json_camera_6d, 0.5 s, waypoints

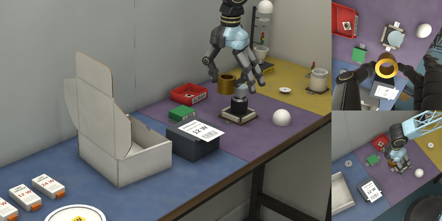R 191 -100 1723, -1 90 44, 89 21 -41, 50, tips 0 -38 175, 30 103 173, 0 36 177, -30 95 176. Camera 820, 1 -90 -44
{"arm": {"position": [0.191, -0.100, 1.723], "rotation": [0.463, -0.383, 0.799, 0.886, 0.211, -0.413], "gripper": 0.050, "thumb": [0.000, -0.038, 0.175], "index": [0.030, 0.103, 0.173], "middle": [0.000, 0.036, 0.177], "ring": [-0.030, 0.095, 0.176]}}

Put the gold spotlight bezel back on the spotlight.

{"arm": {"position": [0.240, -0.129, 1.767], "rotation": [0.061, -0.432, 0.900, 0.998, 0.032, -0.052], "gripper": 0.035, "thumb": [0.000, -0.020, 0.171], "index": [0.030, 0.100, 0.174], "middle": [0.000, 0.007, 0.169], "ring": [-0.030, 0.095, 0.176]}}
